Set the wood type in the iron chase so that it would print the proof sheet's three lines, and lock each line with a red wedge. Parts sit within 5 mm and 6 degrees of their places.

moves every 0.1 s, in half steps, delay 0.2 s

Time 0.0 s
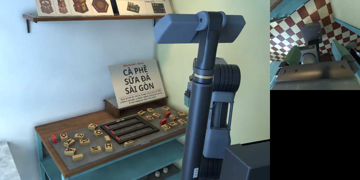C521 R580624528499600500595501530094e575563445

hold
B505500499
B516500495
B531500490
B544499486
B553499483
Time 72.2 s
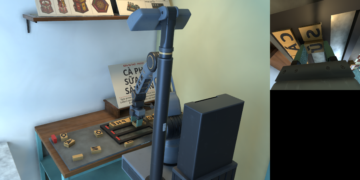C521 R509689596497600504556505417049e532575543

R504510505494500496500
hold
hold
R500502500500500500511
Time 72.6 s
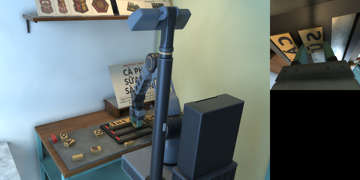C521 R510691597500600500556500417049e531577546

hold
hold
hold
hold
hold
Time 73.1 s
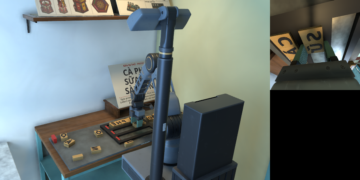C521 R510691597500600500556500417060e531577546

hold
R500490500
R500478500
R504472505500498500500
R508474510
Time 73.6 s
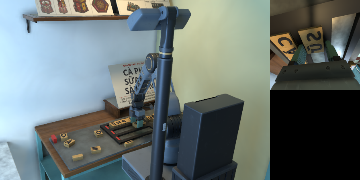C521 R510691597500600500556500417060e531577546

R522480528500496500500
R542486550500490500500
R559494571500486500500
R569494584500484500500
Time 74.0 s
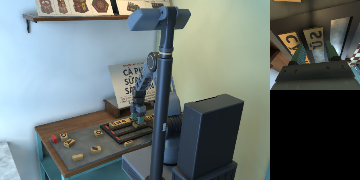C521 R512685600500600500558500418060e533575544

R574494591499484498500
R577496592499484498500
R577498592502482499500
R577500592502482499500
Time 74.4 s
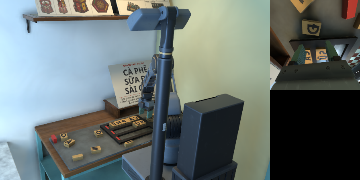C521 R528683620500600499568500427060e541582556

R577502594500482500500
R575504593500484500500
R574506591502484499500
R574506591501482497500
